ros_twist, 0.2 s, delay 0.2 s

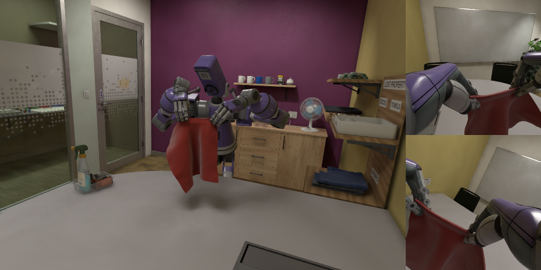R 661 -64 441, 33 23 -92, 94 5 35, 0, tips 20 37 126, 22 54 127, 4 48 126, -13 47 121. L 661 63 442, 19 -64 -75, -95 9 -31, 0, tips 15 -38 125, 22 -52 126, 4 -50 127, -12 -47 122. Base. Camera 1701 204 617, -96 -17 -22, -19 98 4

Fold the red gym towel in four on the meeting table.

right_twist: {linear: {x: 0.000, y: 0.000, z: 0.000}, angular: {x: 0.00, y: 0.00, z: 0.00}}
right_gripper: {position: 0.000}
right_thumb: {thumb_x: 0.000, thumb_y: 0.000, thumb_z: 0.000}
right_index: {index_x: 0.000, index_y: 0.000, index_z: 0.000}
right_middle: {middle_x: 0.000, middle_y: 0.000, middle_z: 0.000}
right_ring: {ring_x: 0.000, ring_y: 0.000, ring_z: 0.000}
left_twist: {linear: {x: 0.000, y: 0.000, z: 0.000}, angular: {x: 0.00, y: 0.00, z: 0.00}}
left_gripper: {position: 0.000}
left_thumb: {thumb_x: 0.000, thumb_y: 0.000, thumb_z: 0.000}
left_index: {index_x: 0.000, index_y: 0.000, index_z: 0.000}
left_middle: {middle_x: 0.000, middle_y: 0.000, middle_z: 0.000}
left_ring: {ring_x: 0.000, ring_y: 0.000, ring_z: 0.000}
cmd_vel: {linear: {x: 0.000, y: 0.000}, angular: {z: 0.00}}
